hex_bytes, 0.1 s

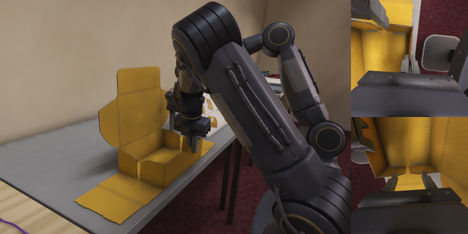R 35 303 870, -2 100 1, -86 -2 50, 65. L 75 327 756, 12 97 23, 86 1 -51, 5. Base. Camera 396, 1 28 96, 100 -5 0

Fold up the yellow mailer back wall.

800800800800800800635800800800800800800D22800800800
